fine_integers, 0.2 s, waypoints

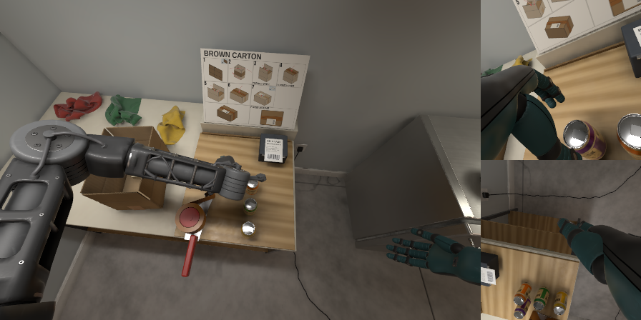R 349 -333 1128, 42 85 -31, -6 -32 -95, 30, tips 56 103 75, 27 143 97, 5 153 102, -18 145 97. L 494 96 947, 0 0 -100, -88 -48 0, 74, tips 15 -2 125, 24 -91 126, 7 -92 126, -10 -40 66. Base. Head 10 62. Camera 223 11 1596, 46 8 -88, 17 -98 0
34889,-33300,112796,-18727,3541,-3716,2960,5569,10340,7487,2654,14290,9677,468,15311,10171,-1792,14487,9705,49393,9573,94688,27053,-15952,62,7437,1502,-217,12458,2410,-9145,12569,660,-9163,12564,-1012,-4013,6609,0,0,0,1740,10819

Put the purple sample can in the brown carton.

34917,-33266,112767,-18670,3648,-3649,2926,5634,10296,7502,2637,14240,9720,465,15313,10166,-1787,14548,9730,49219,9573,92214,27047,-15958,64,7476,1506,-186,12493,2408,-9163,12567,658,-9182,12565,-1014,-4014,6565,-2,13,2,1738,10819
